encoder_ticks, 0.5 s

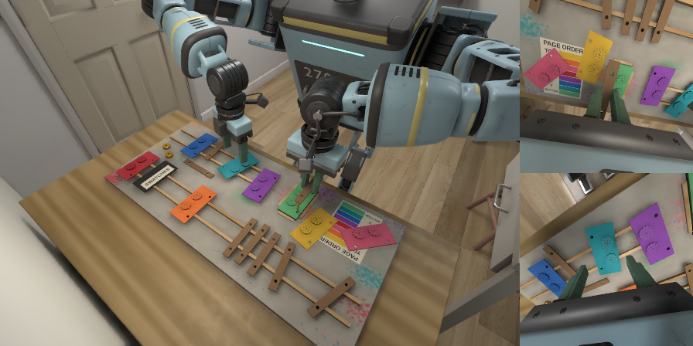R joints 139 29 -117 115 -80 68 95, 436 -117 79, 0 0 -100, 27 96 0, 69. L joints 132 34 -104 113 98 -80 77, 449 122 110, 1 1 -100, 0 -100 -1, 16. Torso joints 392. Base. Camera 833 277 561, -55 -43 -72, -60 80 -2
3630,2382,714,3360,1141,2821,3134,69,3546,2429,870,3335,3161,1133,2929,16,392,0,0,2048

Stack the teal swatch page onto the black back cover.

3631,2383,714,3361,1142,2821,3134,69,3531,2414,865,3364,3139,1147,2987,11,392,0,0,2048
